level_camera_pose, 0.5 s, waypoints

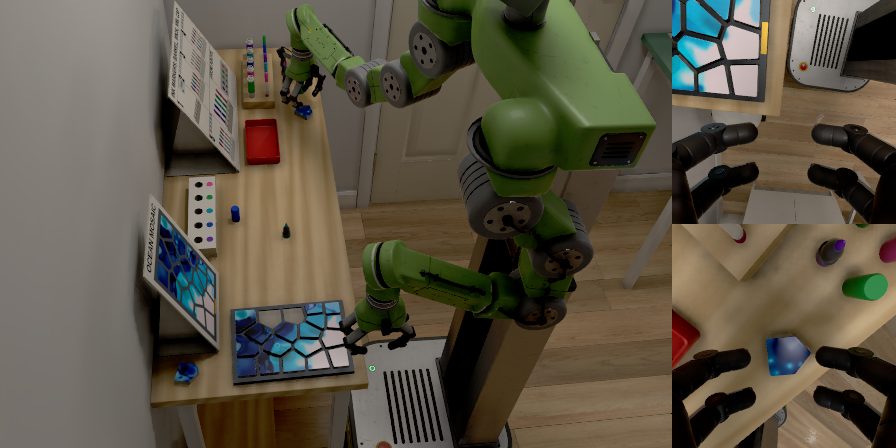R -43 1250 1574, 0 100 0, 61 0 79, 48, tips 18 -32 131, 18 32 131, -18 32 131, -18 -32 131. L 128 1175 724, 0 100 0, 98 0 21, 40, tips 19 28 131, 18 -28 130, -18 -28 131, -18 28 130. Base. Camera 1302, 3 75 66, 100 -4 0
R489813644500600500561500579048t500500500i500500500m500500500r500500500 L532794431500600500598500521040t500500500i500500500m500500500r500500500 B500500500

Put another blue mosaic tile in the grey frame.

R489824644500600500560500580049t500499500
